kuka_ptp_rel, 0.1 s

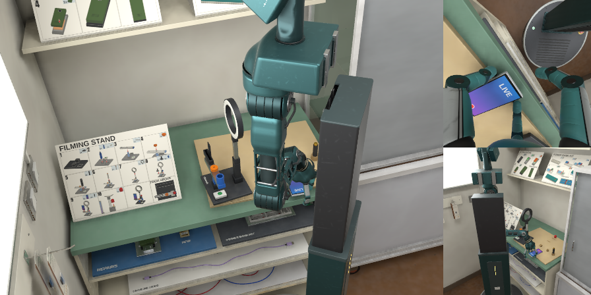R joints 87 -7 90 -25 -50 -140, 59 -314 26, 0 0 -100, 46 89 0, 83, tips 0 -50 153, 39 22 152, -47 27 153. Torso joints 830. Base. Camera -242 1002 1375, 33 -70 -64, -93 -37 -7

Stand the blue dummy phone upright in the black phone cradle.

GRIP(85.6)
SET_middle({middle_x 1.8, middle_y -0.7, middle_z 0.0})
